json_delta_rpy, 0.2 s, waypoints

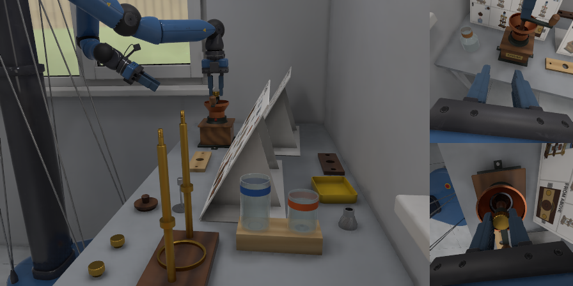R 546 176 197, 0 0 -100, 100 7 0, 27. L 306 193 223, 80 17 -58, 14 -98 -10, 38. Base. Camera 765 -1145 397, -16 94 -28, 99 16 -3

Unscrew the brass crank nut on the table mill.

{"right": {"position": {"x": 0.2, "y": 0.1, "z": 0.6}, "rotation": {"roll": 0.0, "pitch": 0.0, "yaw": 28.0}, "grip": 0.00}, "left": {"position": {"x": -0.3, "y": 0.0, "z": 0.1}}, "base": {"forward": 0.0, "left": -0.1, "turn_left": 0.0}}
